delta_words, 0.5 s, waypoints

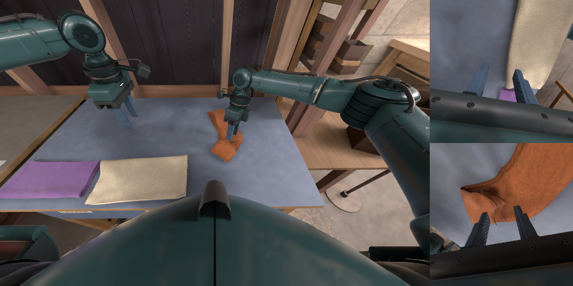R 68 410 387, -11 97 -22, 50 25 83, 43. L -252 281 331, -1 100 -1, 0 -1 -100, 42. Base. Head 0 50. Camera 1242, 0 77 64, 100 0 0

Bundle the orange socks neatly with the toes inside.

R left 47 up 23 near 72 tipaway 17 cw 1 tipright 11 open 17 L right 0 tipaway 0 B500500500
